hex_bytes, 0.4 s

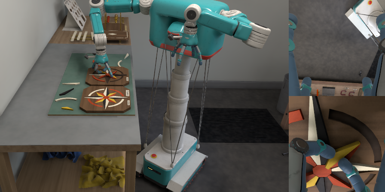R -222 762 1596, 3 100 4, 64 -5 76, 11, tips 0 -13 111, 86 0 117, 0 12 112, -86 0 117. L 225 501 1238, 0 100 0, -82 0 57, 126, tips 0 73 123, 73 0 123, 0 -73 123, -73 0 123. Base. Camera 793, 3 50 87, 100 -5 0

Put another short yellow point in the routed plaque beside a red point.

7F58008317F6805801FFF800800800800800800800800800800800800800800800800800800000800800800800800800800800800800800800800800800
